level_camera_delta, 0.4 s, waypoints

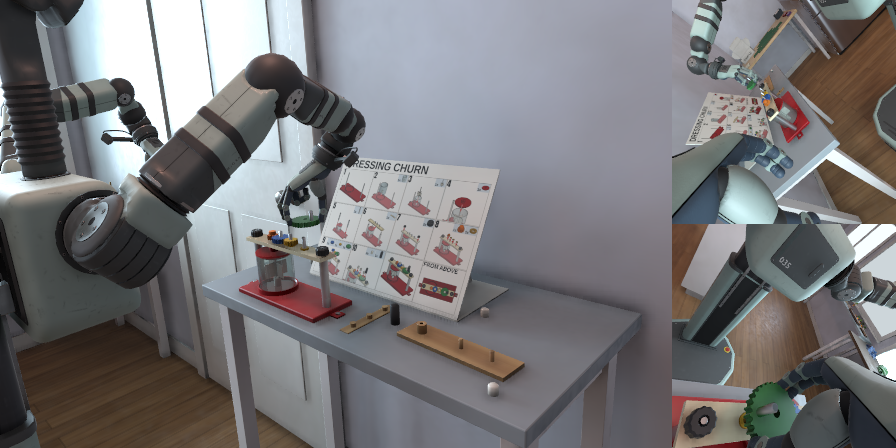R -81 278 1031, 0 100 0, -100 0 -5, 49, tips 13 10 104, 20 71 106, 5 72 105, -8 36 47. L -462 241 1337, 1 100 0, -81 1 59, 46, tips 13 -10 104, 20 -68 105, 5 -69 105, -8 -34 56. Base. Camera 469, -2 27 96, 100 7 0

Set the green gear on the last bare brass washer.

R493519503500496500486t500517497i499491499m500491499r500500500 L501499499500499500499t500501500i500500500m501500500r500500499 B500500500
